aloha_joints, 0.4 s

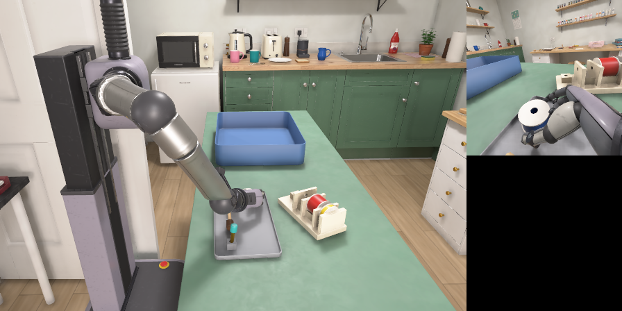R joints 108 57 15 99 60 -37 -95, 444 -176 30, -10 81 -57, 99 13 0, 45, tips 12 0 104, 12 78 106, 5 37 63, -8 34 56. Torso joints 781. Base. Camera 385 -1049 583, 1 90 -43, 100 -2 -1
[1.877, 0.999, 0.258, 1.719, 1.040, -0.641, -1.656, 0.56, 0.012, 0.000, 0.104, 0.012, 0.078, 0.106, 0.005, 0.037, 0.063, -0.008, 0.034, 0.056, 0.781, 0.000, 0.000, 0.000]

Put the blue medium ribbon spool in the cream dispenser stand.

[1.834, 0.998, 0.289, 1.708, 1.062, -0.632, -1.686, 0.25, 0.013, 0.014, 0.104, 0.013, 0.066, 0.106, 0.005, 0.037, 0.061, -0.008, 0.034, 0.054, 0.781, 0.000, 0.000, 0.000]
